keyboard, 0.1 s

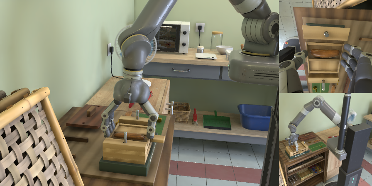R -20 427 968, -3 100 0, -98 -3 18, 112, tips 0 -69 176, 30 66 178, 0 66 178, -30 66 178. Base. Camera 545, 1 30 96, 100 -3 0

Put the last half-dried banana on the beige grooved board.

> r8 w5 e1
